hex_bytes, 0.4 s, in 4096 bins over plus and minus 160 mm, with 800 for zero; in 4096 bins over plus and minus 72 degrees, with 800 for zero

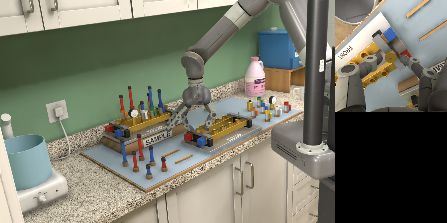R 80 523 1363, 0 100 0, -100 0 -1, 39, tips 0 -32 176, 30 123 159, 0 30 178, -30 123 158. Camera 1502, -3 31 95, 100 9 0

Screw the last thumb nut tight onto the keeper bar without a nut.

6607B55AD8067F27F0BD2800800800800800800800800800800800800
